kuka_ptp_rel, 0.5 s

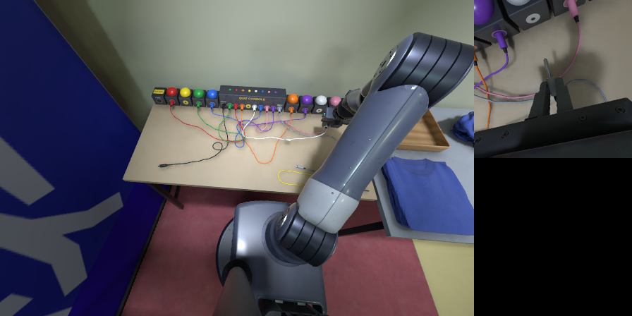R joints 26 49 84 16 30 -34, 568 -214 78, 34 -2 -94, -7 -100 -1, 12. Torso joints 498. Base. Head 5 62. Camera 5 158 729, 47 4 -88, 9 -100 0

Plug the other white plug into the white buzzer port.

PTP_REL {A1 -1.75, A2 9.94, A3 -13.48, A4 -0.19, A5 3.67, A6 -0.75}
GRIP(6.3)
